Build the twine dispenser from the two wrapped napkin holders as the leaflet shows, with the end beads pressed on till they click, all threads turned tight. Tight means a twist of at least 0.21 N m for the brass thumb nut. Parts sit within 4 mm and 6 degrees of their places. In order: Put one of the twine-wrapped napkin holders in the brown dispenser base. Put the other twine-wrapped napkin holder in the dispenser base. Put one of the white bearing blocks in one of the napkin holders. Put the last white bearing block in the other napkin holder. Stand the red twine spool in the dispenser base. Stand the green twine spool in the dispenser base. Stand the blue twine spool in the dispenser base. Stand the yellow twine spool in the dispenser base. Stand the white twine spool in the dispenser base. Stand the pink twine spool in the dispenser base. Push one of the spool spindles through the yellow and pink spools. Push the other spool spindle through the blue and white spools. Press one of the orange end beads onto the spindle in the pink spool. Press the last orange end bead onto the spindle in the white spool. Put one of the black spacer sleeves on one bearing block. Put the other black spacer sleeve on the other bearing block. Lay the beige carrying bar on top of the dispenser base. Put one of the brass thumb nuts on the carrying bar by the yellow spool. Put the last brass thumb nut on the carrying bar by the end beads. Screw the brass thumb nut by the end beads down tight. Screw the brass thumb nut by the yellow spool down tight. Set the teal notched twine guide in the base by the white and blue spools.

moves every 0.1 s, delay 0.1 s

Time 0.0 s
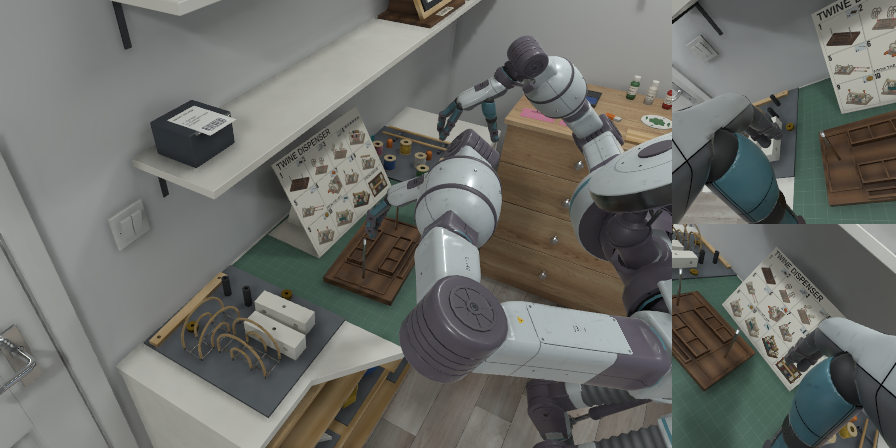C539 R590684580500600500401500514119t521486652i530630654m506630655e697703608 L537694487500600499599500485119t521514652i530370654m506370654e536640370

hold
B500499496
B499496487
B499492474
B498488460
B498484447
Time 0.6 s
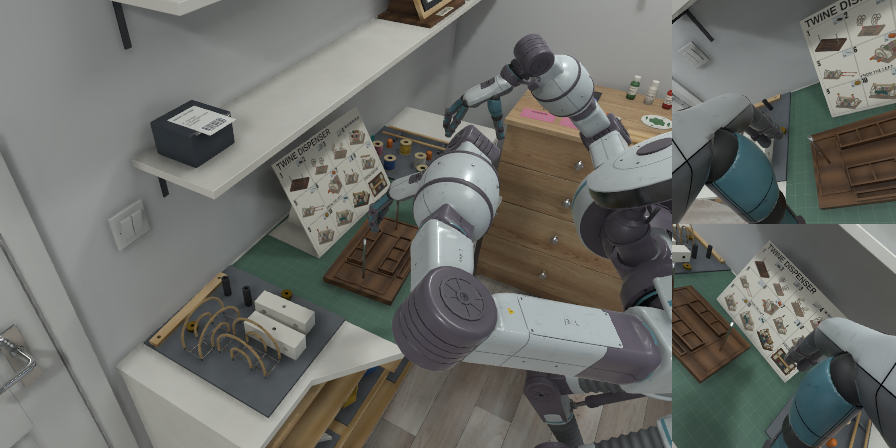C539 R597683585500600500402500519119t521486652i530630654m506630655e703703608 L539694495500600500598500481119t521514652i530370654m506370654e535640376

B497481437
B496478429
B495477422
B495476418
B495475417
